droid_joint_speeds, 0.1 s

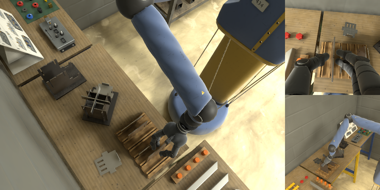R joints 97 10 -119 104 -67 -29 -80, 786 51 151, 49 -6 -87, -10 -99 1, 18, tips 0 -21 177, 15 20 178, -15 20 178. Torso joints 868. Base. Camera 1037 78 1187, -34 -24 -91, -70 71 8

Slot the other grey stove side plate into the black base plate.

[-0.02, 0.00, -0.01, -0.02, 0.01, -0.01, -0.01, 0.88, 0.000, 0.000, 0.000, 0.000, 0.000, 0.000, 0.000, 0.000, 0.000, 0.000, 0.000, 0.000, 0.00]
